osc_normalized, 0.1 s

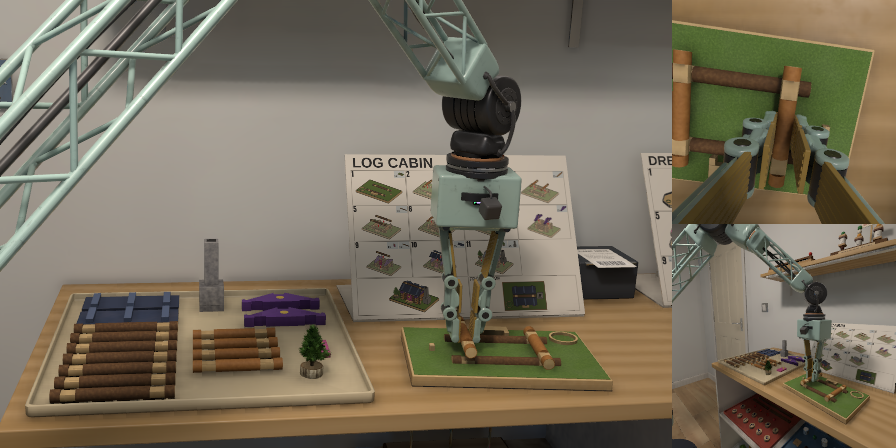R 522 -700 880, 0 0 -100, 16 99 0, 17. Base. Camera -664 -278 1355, 95 -17 -25, -17 -98 3

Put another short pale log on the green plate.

[0.000, 0.000, -0.025, 0.000, 0.000, 0.000, 0.88, 0.000, 0.000, 0.000]
